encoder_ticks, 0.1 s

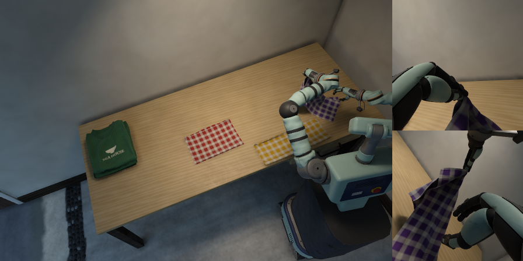R joints 98 83 -67 132 69 -54 74, 522 -112 1021, 36 23 -91, 75 51 42, 38, tips 12 14 105, 18 65 105, 4 65 105. L joints 130 43 -89 89 93 -106 162, 653 39 1111, 54 -20 -82, -66 -71 -26, 0, tips 10 -40 104, 18 -38 104, 3 -43 108. Torso joints 152. Base. Camera -332 757 2394, 51 -1 -86, -18 -98 -9
3164,2987,1288,3551,2838,1437,2889,38,12,14,105,18,65,105,4,65,105,3529,2538,1038,3064,3103,840,3891,0,10,-40,104,18,-38,104,3,-43,108,152,0,0,2048

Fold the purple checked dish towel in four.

3216,2930,1258,3553,2841,1335,2889,32,13,20,104,18,62,105,4,64,105,3524,2537,1037,3063,3100,843,3892,0,17,-70,88,15,-19,92,5,-27,99,154,0,0,2048
